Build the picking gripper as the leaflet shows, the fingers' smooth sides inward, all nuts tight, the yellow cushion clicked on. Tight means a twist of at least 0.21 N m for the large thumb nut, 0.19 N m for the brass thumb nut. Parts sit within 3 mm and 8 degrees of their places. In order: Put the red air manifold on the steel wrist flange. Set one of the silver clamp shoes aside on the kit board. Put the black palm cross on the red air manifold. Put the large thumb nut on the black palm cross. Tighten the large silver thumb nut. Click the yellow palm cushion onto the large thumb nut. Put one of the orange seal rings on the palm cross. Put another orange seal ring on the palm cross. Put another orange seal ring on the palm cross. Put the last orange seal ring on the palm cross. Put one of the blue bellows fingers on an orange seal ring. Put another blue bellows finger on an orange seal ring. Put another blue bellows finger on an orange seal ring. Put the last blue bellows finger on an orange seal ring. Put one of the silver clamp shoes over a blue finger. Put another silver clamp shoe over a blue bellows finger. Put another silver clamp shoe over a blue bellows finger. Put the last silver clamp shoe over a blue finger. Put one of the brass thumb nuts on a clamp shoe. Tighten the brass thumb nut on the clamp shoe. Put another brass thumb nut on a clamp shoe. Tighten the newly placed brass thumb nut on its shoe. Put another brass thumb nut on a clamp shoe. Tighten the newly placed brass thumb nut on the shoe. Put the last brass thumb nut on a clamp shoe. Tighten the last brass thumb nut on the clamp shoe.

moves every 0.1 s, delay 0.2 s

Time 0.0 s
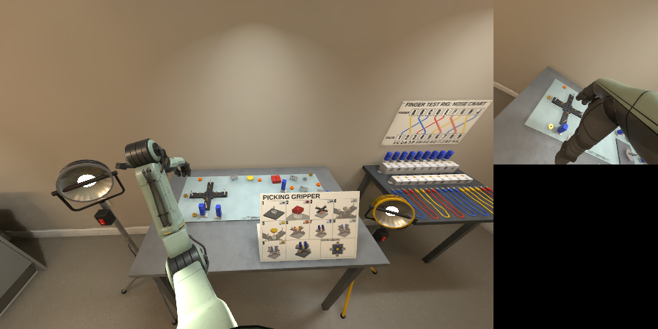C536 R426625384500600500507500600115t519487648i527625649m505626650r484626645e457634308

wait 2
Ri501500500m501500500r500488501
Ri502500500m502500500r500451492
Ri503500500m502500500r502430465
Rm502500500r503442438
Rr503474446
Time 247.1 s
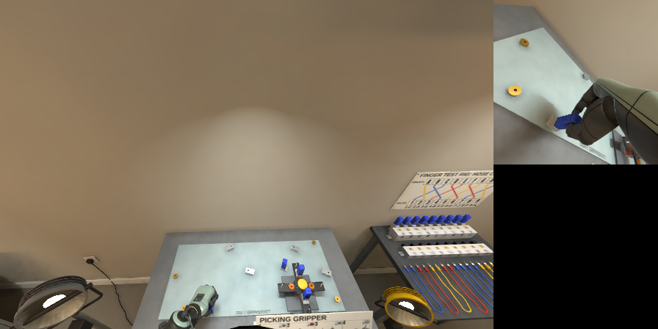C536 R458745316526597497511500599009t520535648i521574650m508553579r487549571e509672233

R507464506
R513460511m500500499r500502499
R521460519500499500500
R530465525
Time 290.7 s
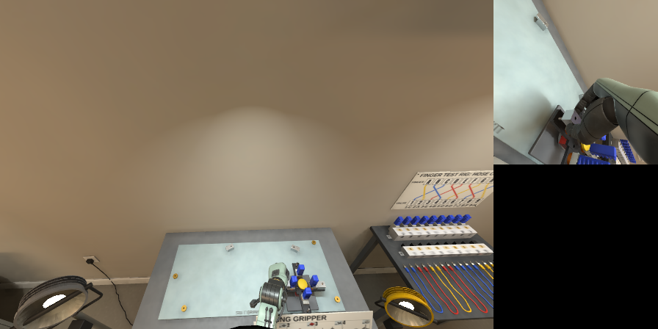C536 R541735334546589497497504600009t520537648i521576649m508554576r487552567e494671224

R500505500
R500505500
R500505500
R500505500
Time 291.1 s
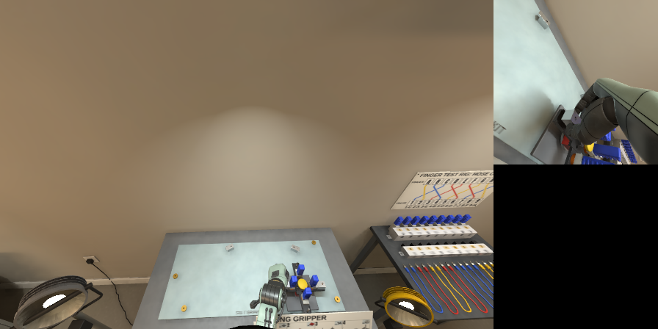C536 R541738334546589497497504600009t520537648i521576649m508554576r487552567e494671224

R500505499
R500505499
R500505500
R500504501
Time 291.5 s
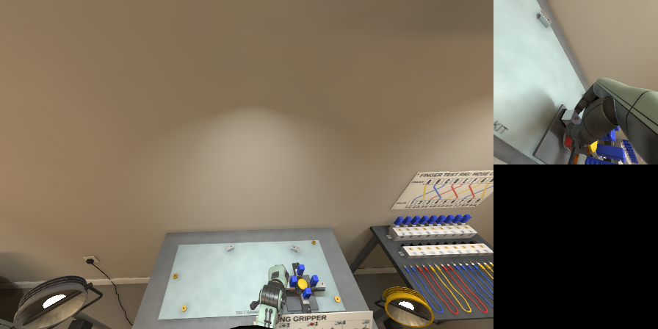C536 R541740334546589497497504600009t520537648i521576649m508554576r487552567e494671225

hold
R499501499
hold
hold
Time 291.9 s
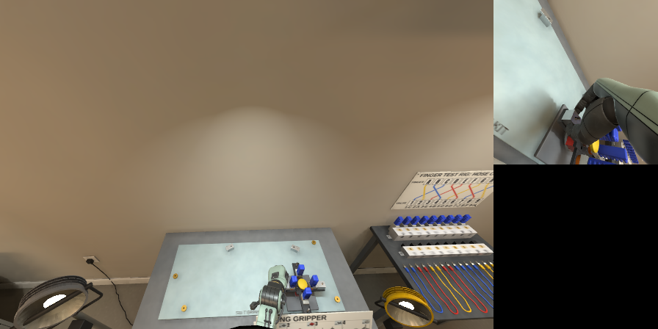C536 R541741334546589498497504600009t520537648i521576649m508554576r487552567e495671225

R500500500t501508498i501492498
Rt501500500i500499500
Rt500499500i500501500
R500499500
Rt500499500i500501500
R500497500
R500491500t500495500i499505500m500500501r500500501
R499484501t500493500i499507500m500499506r500498505
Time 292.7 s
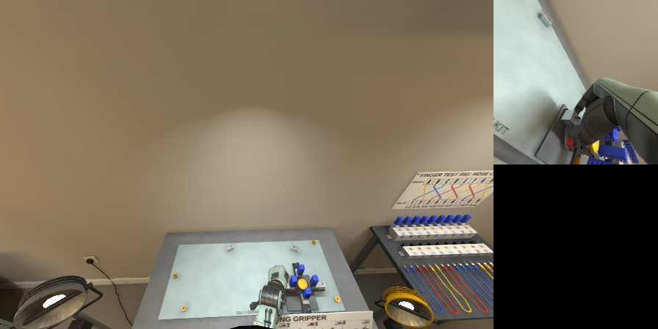C536 R541741334546589498497504600012t520535648i521579650m508554576r487552567e494671225

R493479506500498501500m500500507r500497508
R485477513500497502500t500496500i500502500m500500507r500497508
R474483523500495503500m500500506r500499506
R465491531500493505500m500498505r500500504
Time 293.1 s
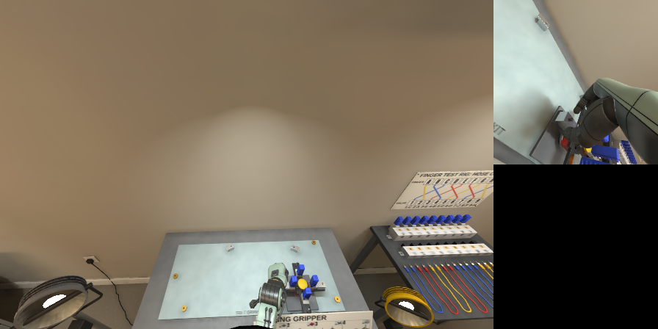C536 R540735335545589498496504600021t520529648i520585650m508553581r487550572e495671224

R461497534500492506500m500499504
R460499535500492506500m500500503
R460500535500492506500r500500501
R460500534500492506500
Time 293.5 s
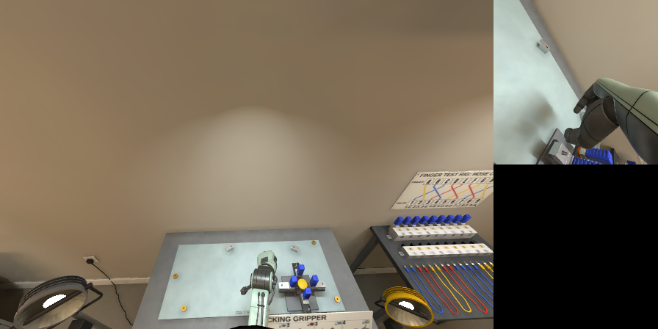C536 R526730347540592502486503599022t520527648i520586650m508551588r487549579e498672232

R461501534499492506500
R461502535499492506500
R461503535500492506500
R460505534500492506500
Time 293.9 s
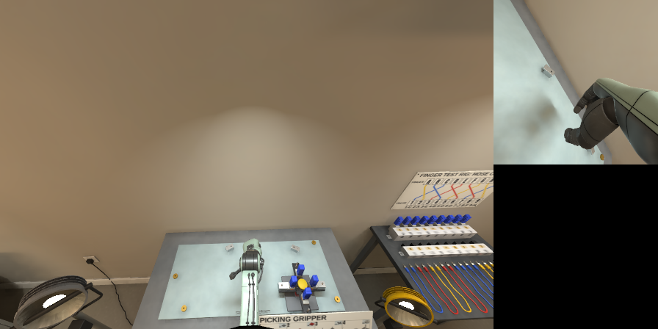C536 R508730363533594506475503597023t520527648i520586650m508552589r487549580e500672245

R461507534499492506500
R462511534499492506500
R464518533499493506500
R467524529499494506500
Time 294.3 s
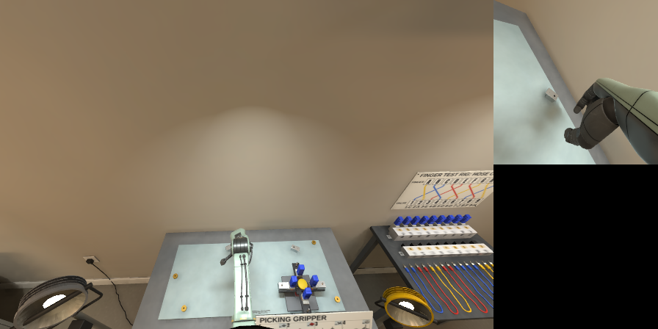C536 R490732378525597507463502593023t520527648i520586650m508552589r487549580e498670261

R476530521500495505500
R486533512
R494529505
R499521501501499501500
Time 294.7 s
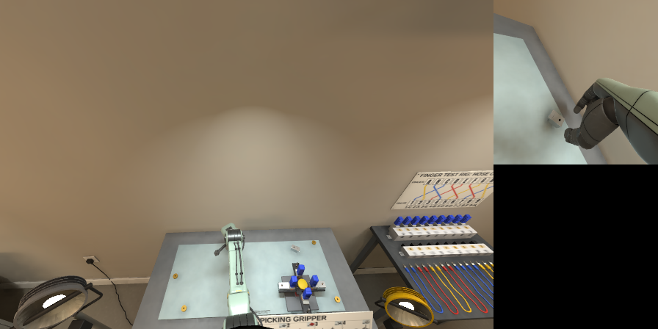C536 R476742390517598507455502589023t520527648i520586650m508552589r487549580e495665278

R501512499
R501504500
hold
hold
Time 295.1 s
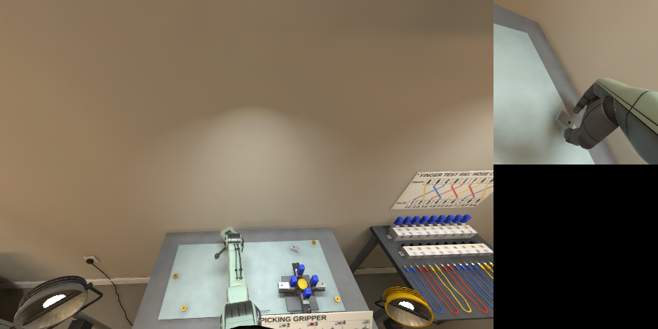C536 R475752391516598508453501588023t520527648i520586650m508552589r487549580e494663283

hold
R501508500
R501516500
R500517501
R500513501500501500500
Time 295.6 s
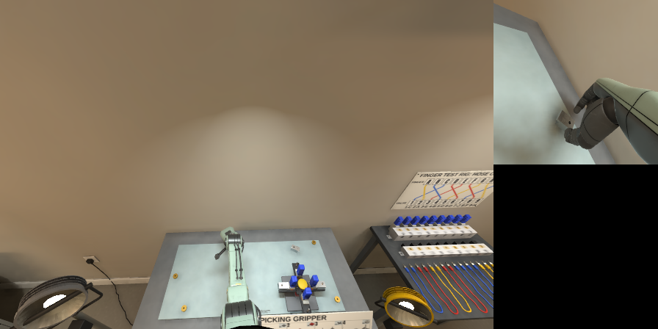C536 R475753392516598508453500588023t520527648i520586650m508552589r487549580e494663284

R500507500
hold
hold
hold
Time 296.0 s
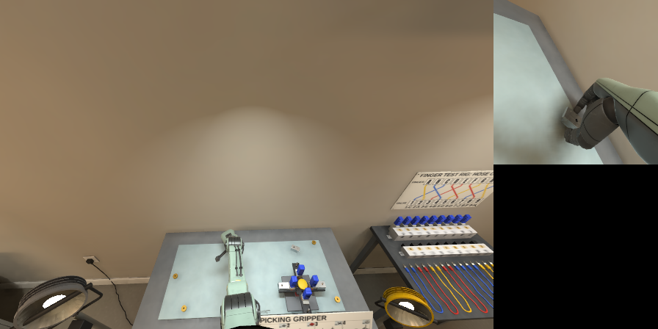C536 R475759391516598508454501589023t520527648i520586650m508552589r487549580e494661287

hold
Rt500502500i500497500
Rt500504500i500496500
Ri500496500
